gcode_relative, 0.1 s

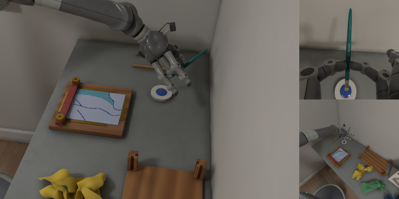R 914 3 138, 70 -34 -63, -41 -91 4, 4, tips 0 -18 158, 30 100 174, 0 10 160, -30 100 174. Base. Camera 474 -864 905, 26 67 -69, 95 -30 6

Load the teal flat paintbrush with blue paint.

G91 G1 X0.0 Y0.0 Z0.0 A0.0 B0.0 C0.0 S0.0
